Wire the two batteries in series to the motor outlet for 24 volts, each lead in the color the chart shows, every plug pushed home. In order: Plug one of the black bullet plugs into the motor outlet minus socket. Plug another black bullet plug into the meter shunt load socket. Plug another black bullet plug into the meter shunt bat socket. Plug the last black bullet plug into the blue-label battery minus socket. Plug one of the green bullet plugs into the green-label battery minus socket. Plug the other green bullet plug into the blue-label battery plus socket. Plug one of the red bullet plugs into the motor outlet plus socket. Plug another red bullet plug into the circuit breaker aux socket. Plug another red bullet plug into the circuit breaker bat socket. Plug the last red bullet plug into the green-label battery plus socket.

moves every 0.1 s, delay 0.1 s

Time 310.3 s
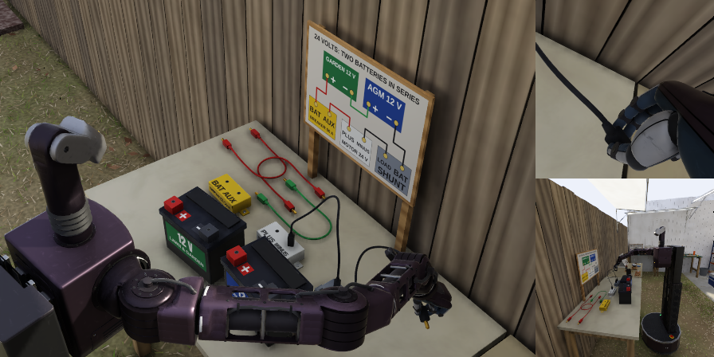C540 R585784482483598507594514531012t513528604i519553605m505553605r492533549l482533544e529716421

R477452481522499507500
R471456481521498507500
R464461483521498507500
R461464484522498507500r499501499l500501499
R457467486522498507500
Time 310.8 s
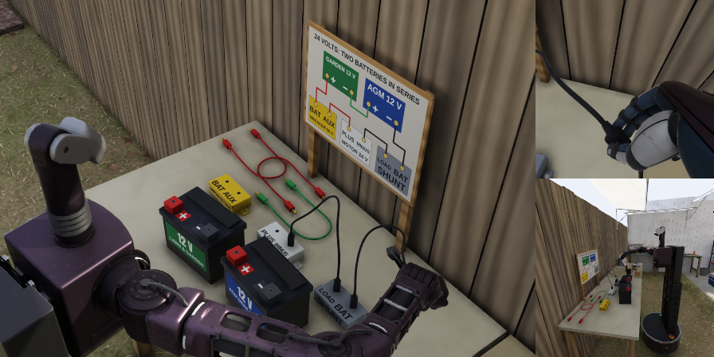C540 R574763474473588539592512538012t513528604i520553605m505553605r492534548l482534543e522713395

R455470487521498507500
R452474490521498508500
R450477492522498508500
R449481495522498507500e470504468
R448484498522498507500
